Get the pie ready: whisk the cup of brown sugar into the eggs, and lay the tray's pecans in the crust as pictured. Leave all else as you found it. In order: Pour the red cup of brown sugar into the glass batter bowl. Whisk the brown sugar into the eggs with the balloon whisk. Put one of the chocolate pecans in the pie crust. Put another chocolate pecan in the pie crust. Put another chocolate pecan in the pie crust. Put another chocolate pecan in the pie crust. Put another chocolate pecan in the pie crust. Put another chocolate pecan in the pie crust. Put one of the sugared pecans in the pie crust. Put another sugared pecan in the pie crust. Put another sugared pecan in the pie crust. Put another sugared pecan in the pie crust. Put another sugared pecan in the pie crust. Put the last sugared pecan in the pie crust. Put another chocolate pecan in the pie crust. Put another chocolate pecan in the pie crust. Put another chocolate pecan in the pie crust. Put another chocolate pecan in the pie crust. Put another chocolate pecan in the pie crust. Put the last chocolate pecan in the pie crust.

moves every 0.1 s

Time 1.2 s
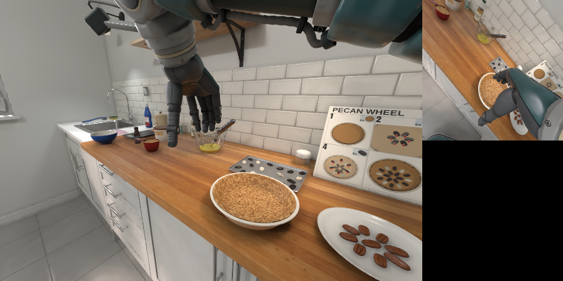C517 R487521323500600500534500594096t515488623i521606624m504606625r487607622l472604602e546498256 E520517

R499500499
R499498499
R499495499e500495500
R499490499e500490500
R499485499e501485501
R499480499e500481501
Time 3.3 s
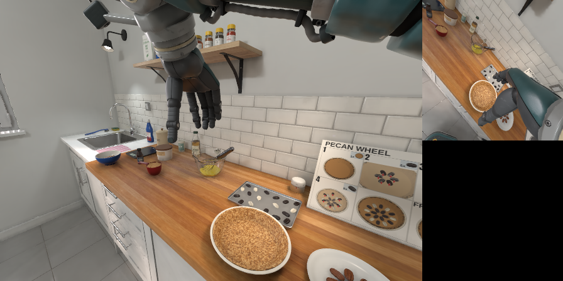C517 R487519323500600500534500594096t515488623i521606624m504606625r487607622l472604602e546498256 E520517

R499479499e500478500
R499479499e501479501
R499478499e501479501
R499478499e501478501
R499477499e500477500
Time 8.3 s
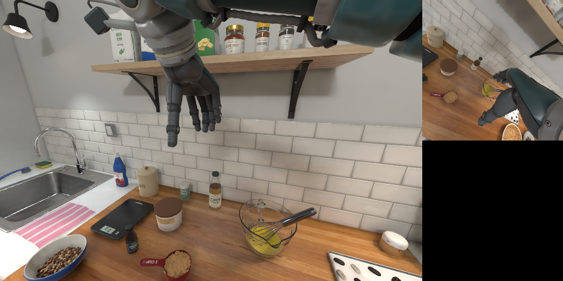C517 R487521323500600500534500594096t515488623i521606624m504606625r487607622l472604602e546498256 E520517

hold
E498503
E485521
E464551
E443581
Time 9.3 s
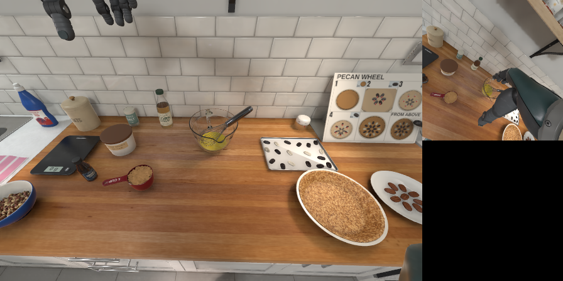C544 R455508316500600500501500600096t515488623i521606624m504606625r487607622l472604602e533485272 E501544

hold
hold
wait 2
R499511499500501503500
R497524501501501505500
R496539503501502508500
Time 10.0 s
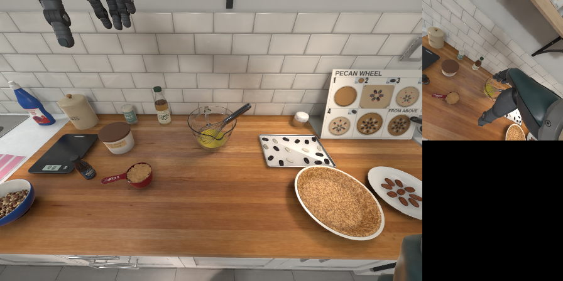C544 R453512316496600501501499600096t515488623i521606624m504606625r487607622l472604602e535486274 E500544

R495548504501503511500
R495558504502504513500
R494563504502504514500e519515517
R493566504502504515500e514516518
R493567504502504515500e510518519
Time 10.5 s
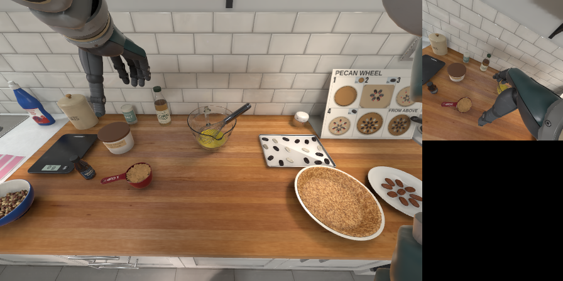C544 R450542319474596505508497600096t515488623i521606624m504606625r487607622l472604602e544493283 E500544

R493568504501504515500e504520521
R492568504501504515500
R492567505502504515500
R493567505502504514500
R493564504502504514500
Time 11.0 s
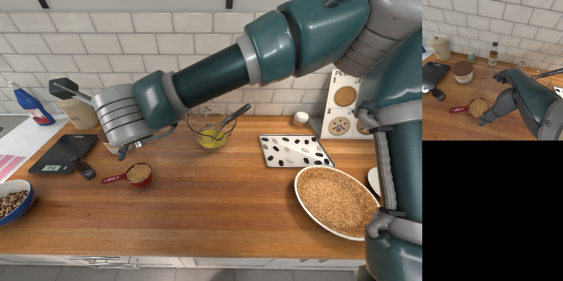C544 R445577322450586509515498599096t515488623i521606624m504606625r487607622l472604602e543506295 E500544

R494559503502504513500
R494548502502503511500
R496536502501502508500
R497520500501501505500
R499507500
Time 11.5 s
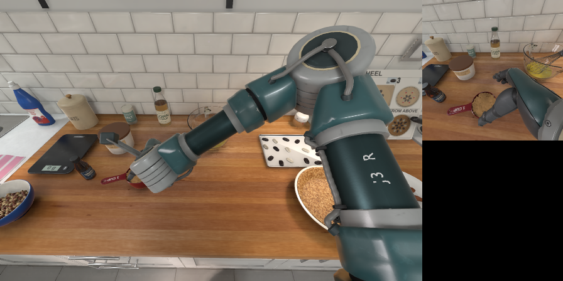C544 R443599323436576513519499598096t515488623i521606624m504606625r487607622l472604602e540525305 E500544

hold
hold
hold
R496508500t500502501i500498501m500497500r500497500l500498501
R492518500t500504501m500499500e489512504
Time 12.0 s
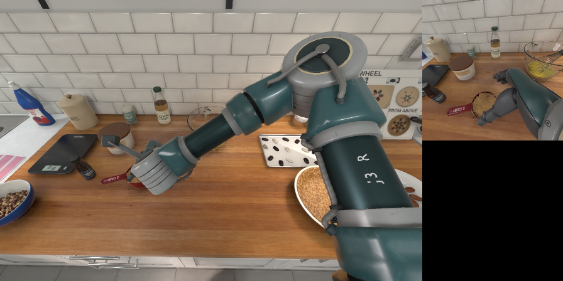C544 R442601324436576513519499598096t515489623i521605625m504605625r488605622l472603603e539526306 E500544

R489527500t500512503i500494502m500497501r500497500e485518506
R488529501500500500500t500502501i500498501m500499500r500499500e485524507
R489530501t500498500m500498500e491535509
R490529501e496539509
R492523500e499537507
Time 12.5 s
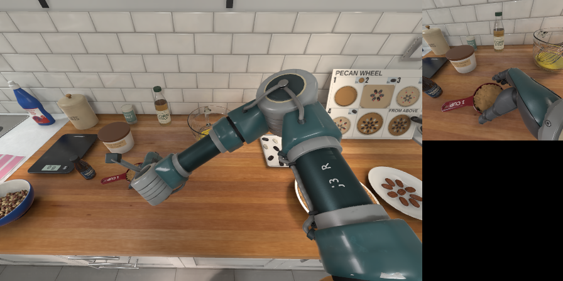C544 R436615325436576513519499598096t515490624i521601626m504603625r488603622l472602603e534540309 E500544

R494516500e502530505
R496510500e503519503
hold
Rt499503501i500501500
Rt498504502
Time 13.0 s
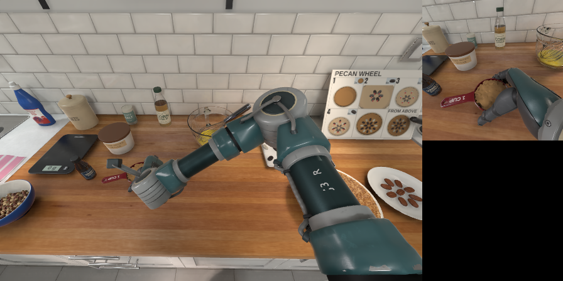C544 R435619325436576513519499598096t516489623i521603625m504603625r488603622l472602603e534549311 E500544

Rt498505502
Rt499507502i500499500m500499500r500495500l500498501
Rt500516503i499493502m500496500l500496502
Rt500529503i499486503m500492500
Rt500534502i499480504m500491501
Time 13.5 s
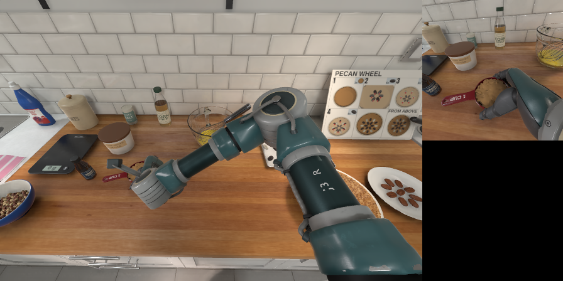C544 R435619325436576513519499598087t516498626i521604625m504599625r488599622l472599605e534549311 E500544

R500499499t501534499i499478503m500491500r500497500l500497502
R500493499t501532498i499477503m500493500r500496500l500497502
R499485499t501531498r500496500l501497502
R499472499t502530497i499477502m500491499r500496500l501497501
R500463498
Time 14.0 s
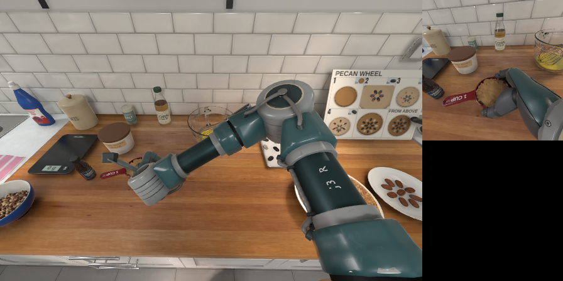C544 R435611325436576513519499598076t514506626i522599625m504595625r488593622l473594607e535545310 E500544

R500454498
R500449498t503531496i499478501m500490499r500498500l500498501
R501445499500501500500e510464490
R504445502500504500500e509463488
R511453507500510500500t503534496i499479501m500489500r500497500l500497501
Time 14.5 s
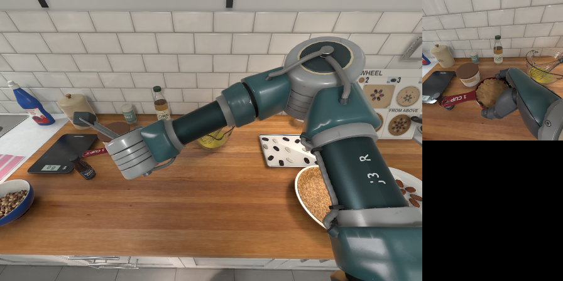C544 R437585325437576516523499597074t514505625i521595625m504593625r488591622l473592608e539527306 E500544

R518464513500516500500
R523481517500521500500
R524492519500522500500t503534495i500479500r500495500l500499500
R524499519500523500500
R524500519500523500500
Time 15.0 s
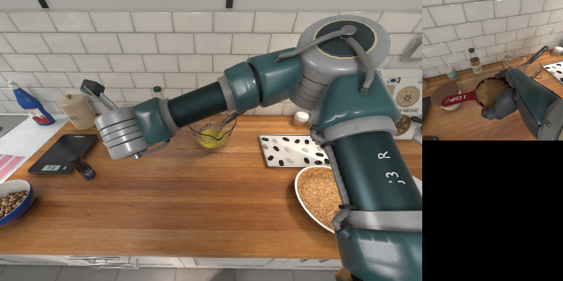C544 R449578336446576538557500582073t515505625i521593625m504592625r488588622l473589609e540521303 E500544

R524500519500523500500t502533496m501488499r500496500l500499500
R524500520500523500500t502530497i500482500m500489499l500498500
R524500519500523500500t502527498i500484501m500490500
R524499519500523500500t502524499i500485501m500491500r500497500
R523499519500523500500t501522499i500487501m500492500
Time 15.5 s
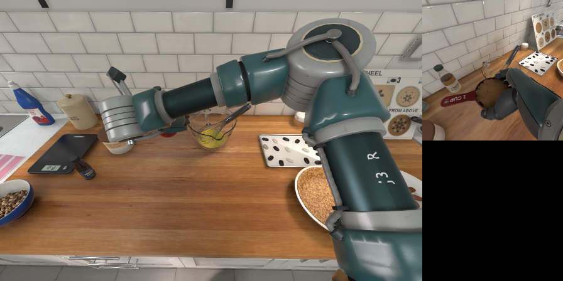C544 R461578346463576554583501556074t515504624i521593625m504592625r487587622l473587609e537522304 E500544

R523499519500523500500t501521499i500487501
R523500519500523500500
R523500520500523500500t501520500i500488501
R523499520500522500500
R521498520499522502500e495520507
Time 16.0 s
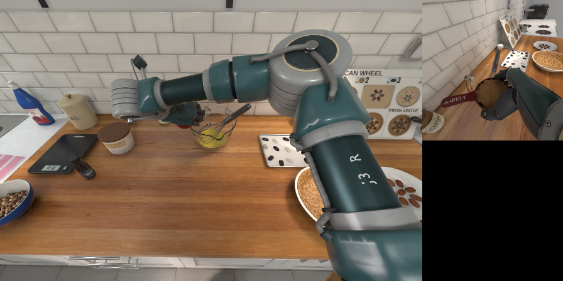C544 R474578358487576564598502518074t514503624i521592625m504591625r487587622l473587609e533525305 E500544

R516499518496521505500e497528509
R512500516493519509500t501522499i500488500
R505499512491515513500
R499498508490512516500
R497498507490511518500
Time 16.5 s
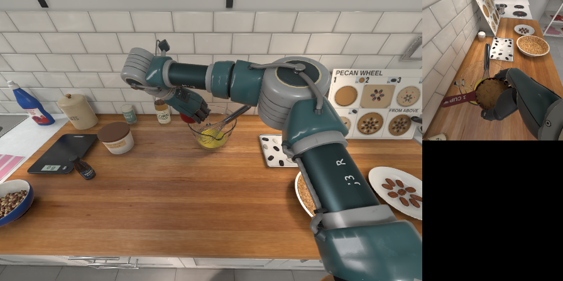C544 R479579366490584554596522483074t514503624i521592625m504591625r487587622l473587609e532534307 E500544

R498498508490510518500t501520500i500489501
R500499508491510519500t501519500m500493500e504503502
R501500507491510519500t501518500i500490501e506497500
R502498507493510519500e508498501
R502498507494509517500t501519500i500489501e509504501
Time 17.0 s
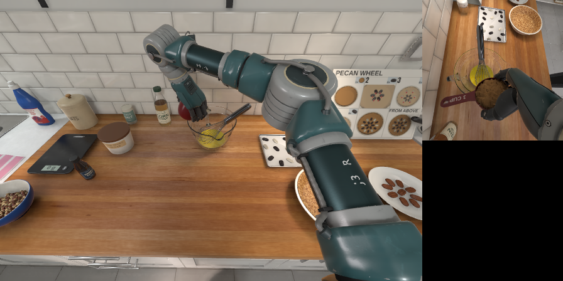C544 R479579370471585544579547461074t515503624i521592625m504591625r487587622l473587609e535535308 E500544

R502499506495508515500
R501499504496506512500
R500499501498503507500
R499499499499501503500
hold
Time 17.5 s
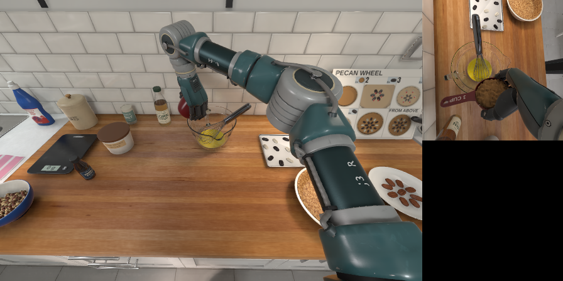C544 R479579372462582542568556453074t515503624i521592625m504591625r487587622l473587609e538537308 E500544

hold
hold
hold
R499499497
hold
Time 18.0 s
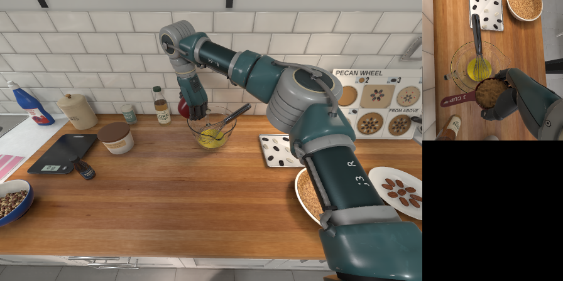C544 R479579372462582542569556453074t515503624i521592625m504591625r487587622l473587609e538537308 E500544

R500498497
hold
hold
hold
hold
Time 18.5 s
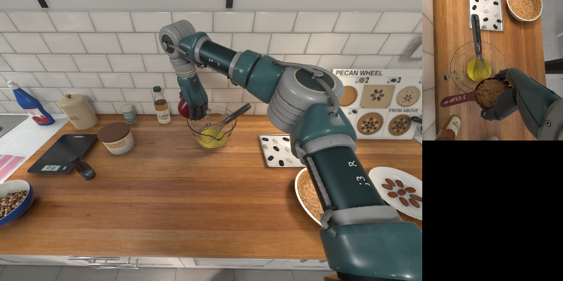C544 R479578371462582542569556453074t515503624i521592625m504591625r487587622l473587609e539537308 E500544

hold
hold
Rt501520500i500488501
hold
hold
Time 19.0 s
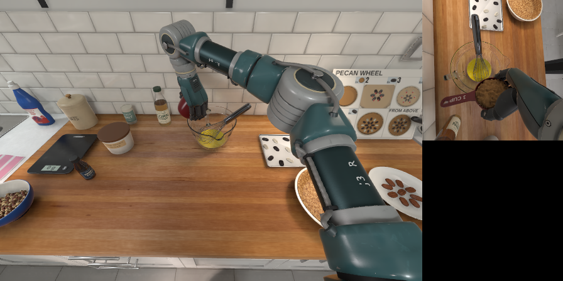C544 R479578371462582542569556453074t515503624i521592625m504591625r487587622l473587609e539537308 E500544

hold
Rt501521499
hold
hold
hold
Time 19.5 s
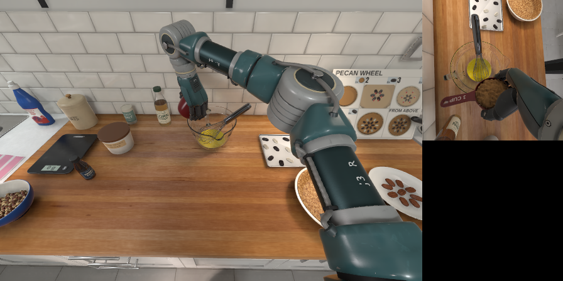C544 R479578371462582542569556453074t515503624i521592625m504591625r487587622l473587609e539537308 E500544

hold
Rt501519500
hold
Ri500489501
hold
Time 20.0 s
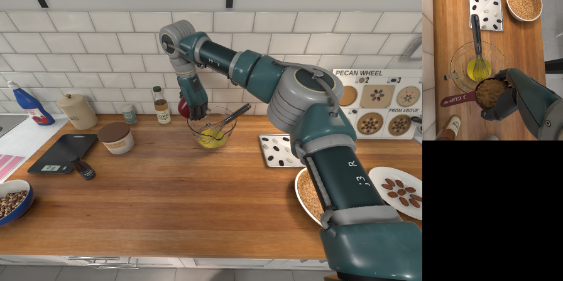C544 R479578371462582542569556453074t515503624i521592625m504591625r487587622l473587609e539537308 E500544

hold
Rt501520500
hold
hold
hold
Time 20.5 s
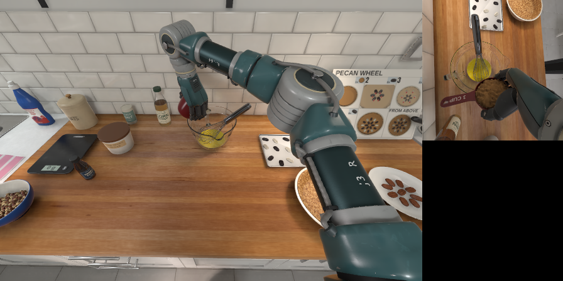C544 R479578371462582542569556453074t515503624i521592625m504591625r487587622l473587609e539537308 E500544

hold
Rt501521499i500488500
hold
Ri500488501
Rt501520500
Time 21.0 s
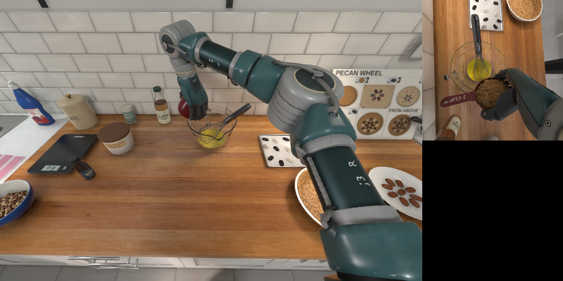C544 R479578371462582542569556453074t515503624i521592625m504591625r487587622l473587609e539537308 E500544

Rt501518500i500489501
Ri500489501
hold
Rt501519500
hold
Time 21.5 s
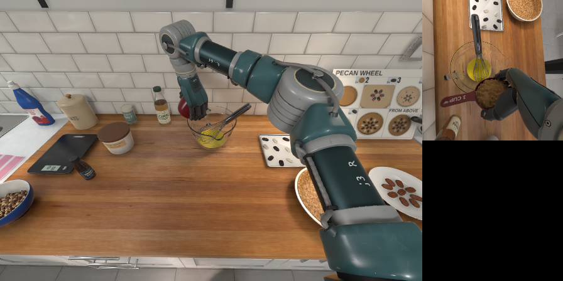C544 R479578371462582542569556453074t515503624i521592625m504591625r487587622l473587609e539537308 E500544

hold
hold
hold
hold
hold
